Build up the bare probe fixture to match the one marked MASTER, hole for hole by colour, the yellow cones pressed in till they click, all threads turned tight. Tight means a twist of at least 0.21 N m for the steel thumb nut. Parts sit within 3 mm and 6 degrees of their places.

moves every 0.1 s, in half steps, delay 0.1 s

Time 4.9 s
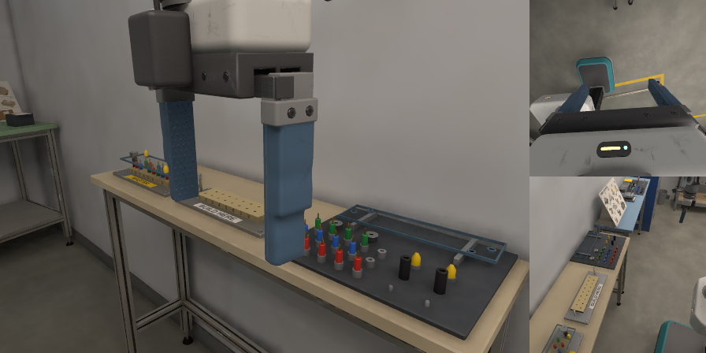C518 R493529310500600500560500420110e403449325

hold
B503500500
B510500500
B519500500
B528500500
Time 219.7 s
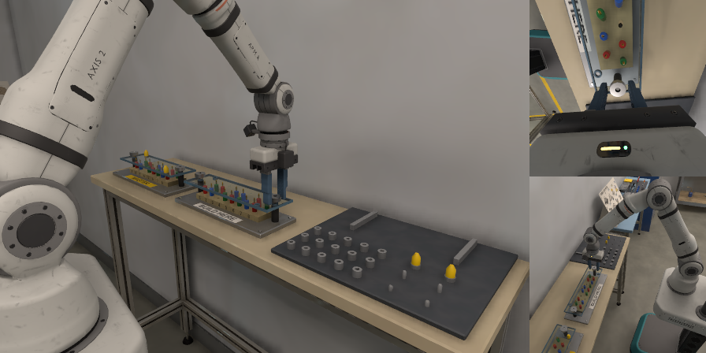C518 R505581458500600500563501578037e459463402

R500500500500382500500
R500500500500382500500
R500500500500382500500
R500500500500390500500
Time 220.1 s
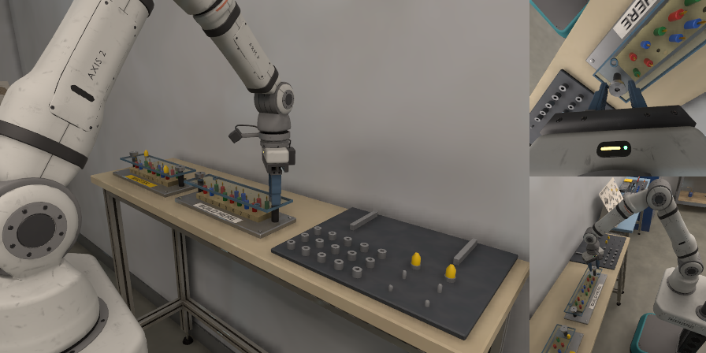C518 R505581458500600500479500598037e459464402

R500500500500432500500
R500500500500476500500
hold
hold
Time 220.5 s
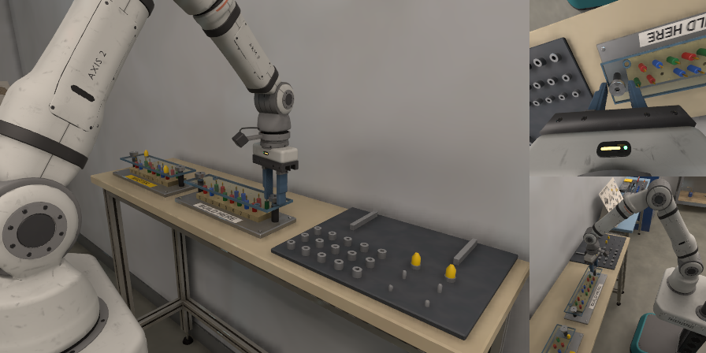C518 R505581458500600500441500581037e459464402

R500498500502500501463
hold
hold
hold
hold
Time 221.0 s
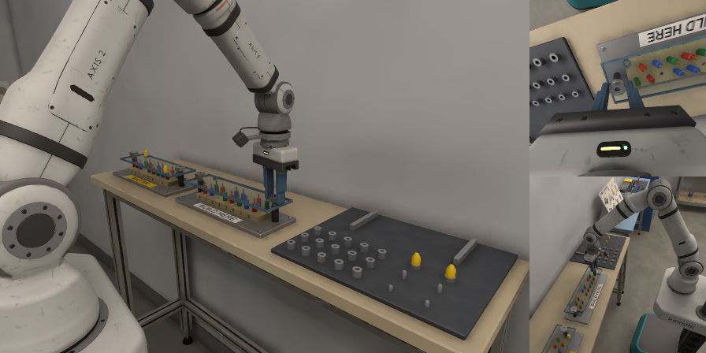C518 R505581458499600500441499581030e459463401

hold
R498500499500508500500
R498500499500550500500
R498500499500594500500
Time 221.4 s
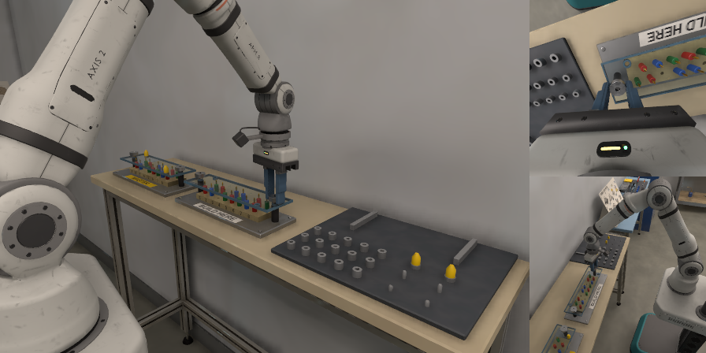C518 R505581458499600500443499582029e459463401

R498500499500614500500
R498500499500618500500
R498500499500620500500
R498500501499620502500
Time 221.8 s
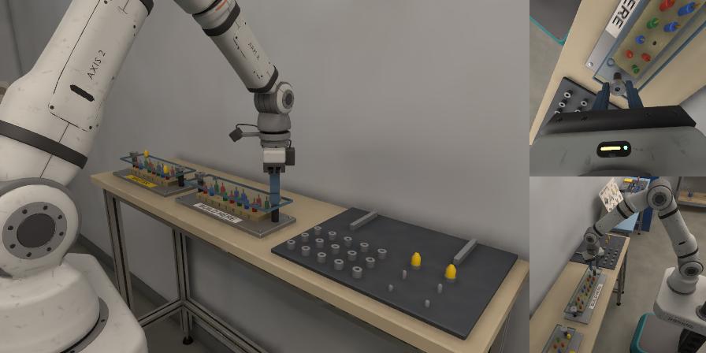C518 R505581458500600500517500599029e459463401

R498500501499618502500
R499500502500618500500
R499500502500618500500
R499500502502618501500
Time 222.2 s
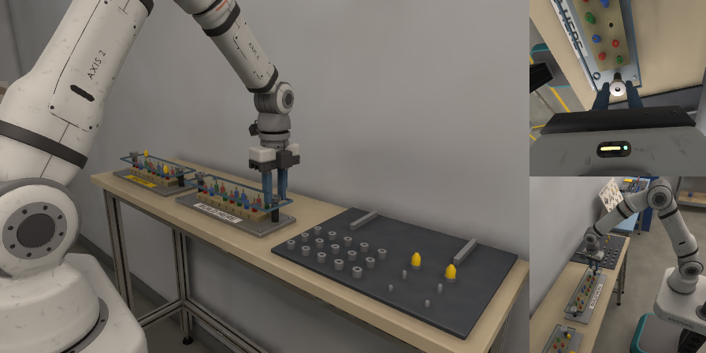C518 R505581458500600500587500549029e459463401

R499500502502618501500
R499500502502620501500
R499500502500620500500
R499500502500618500500
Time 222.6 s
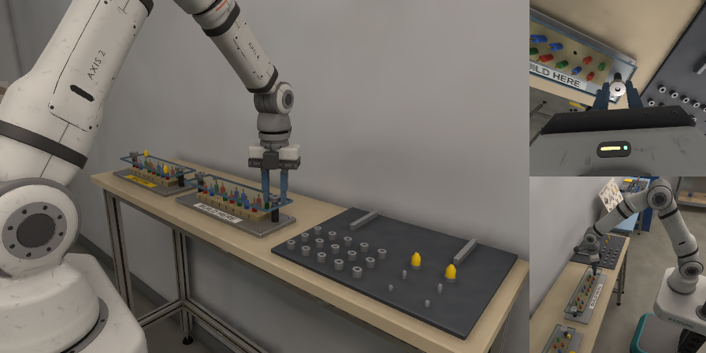C518 R505581458500600500593500463029e459463401

R499500502502618501500
R499500502502618501500
R500500500502618501500
R500500500502618501500
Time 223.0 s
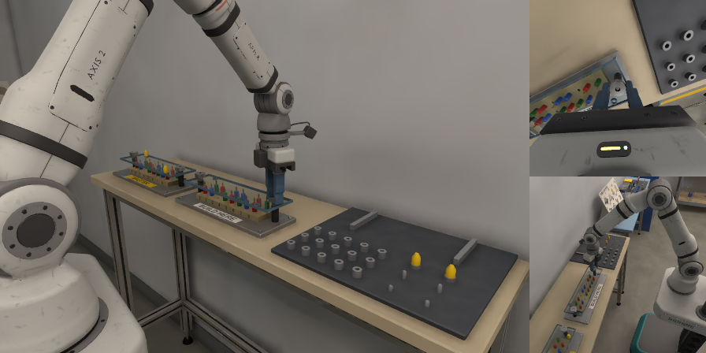C518 R505581458500600500531500405029e459463402

R500500500502620501500
R500500500502620501500
R500500500502618501500
R500500500502618501500
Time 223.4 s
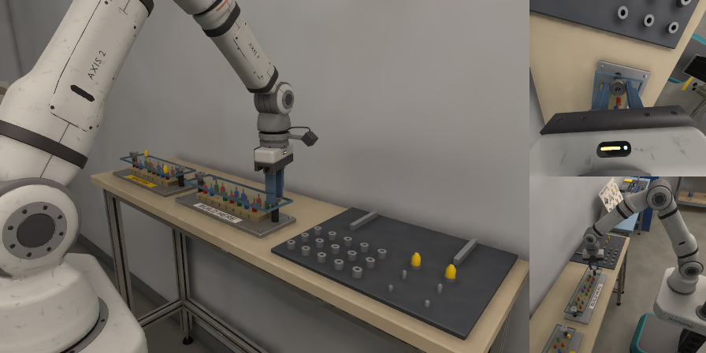C518 R505581458500600500445500416029e459463402

R500500500500618500500
R500500500500618500500
R500500500500618500500
R500500500500610500500
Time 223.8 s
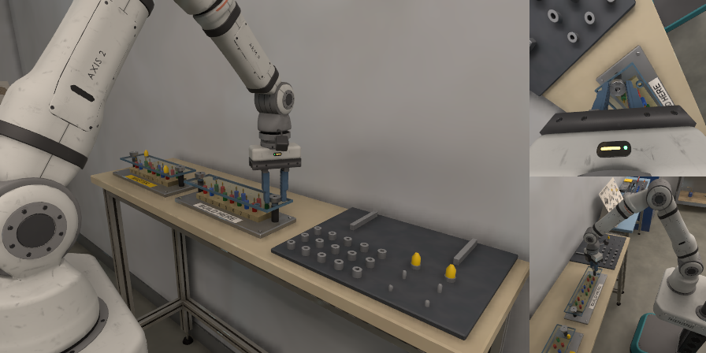C518 R505581458499600500401499489029e459463402

R500500500500570500500
R500500500500526500500
hold
hold
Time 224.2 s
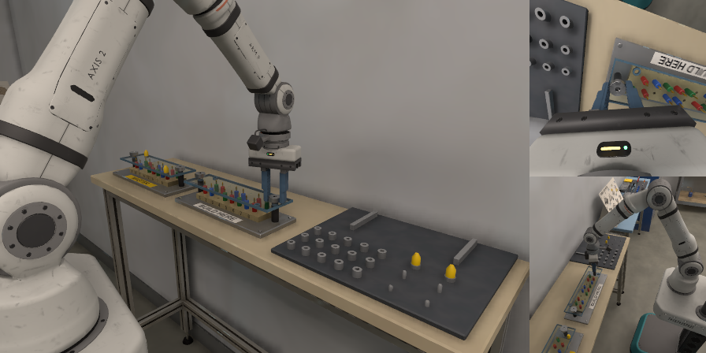C518 R505581458500600500409500541029e459463402

R500500500500500500510
R500500500500500500508
hold
R498500499
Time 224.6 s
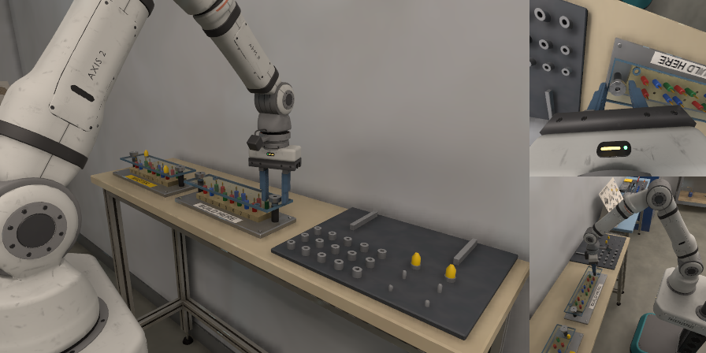C518 R505581458500600500409500541039e459464402

R498500499500492500500
R500500500500454500500
R500500500500414500500
R500500500500396500500
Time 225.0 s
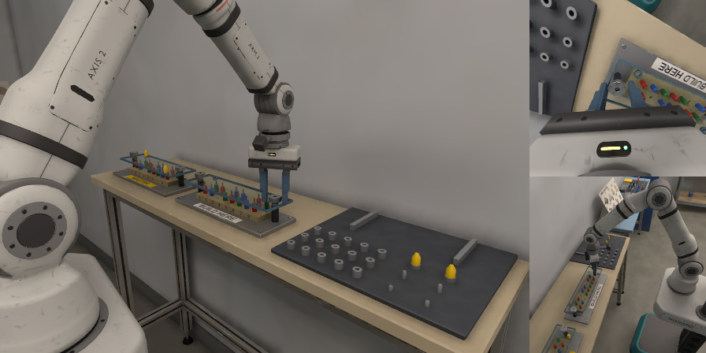C518 R505582458500600500402500519037e459464402

R500500500500392500500
R500498500500392500500
R500498500500392500500
R500500500500390500500
